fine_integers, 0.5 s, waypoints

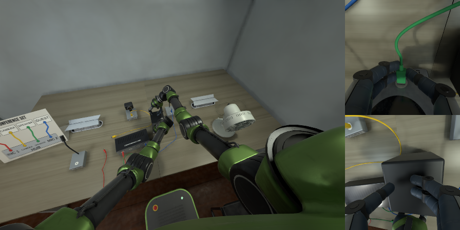R 723 -58 933, 1 24 -97, -3 -97 -24, 27, tips 0 -22 146, 12 22 147, -12 21 147. L 618 -64 798, 27 -10 -96, 13 99 -7, 7, tips 0 12 144, 12 -11 146, -12 -14 147. Base. Camera 102 -22 1661, 60 -18 -78, -28 -96 0
72331,-5790,93295,-29018,445,-141,2666,0,-2231,14573,1152,2172,14650,-1152,2119,14656,61791,-6365,79792,1716,28580,-1230,719,0,1180,14382,1151,-1076,14599,-1152,-1421,14683,0,0,0

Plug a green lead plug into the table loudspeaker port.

72109,-5891,92251,-28976,495,13,3603,0,-2201,14490,1152,2959,14938,-1152,3151,14946,62738,-6418,79844,1652,28462,-1265,0,0,-654,13495,1152,458,13923,-1151,424,13937,18,-12,-6
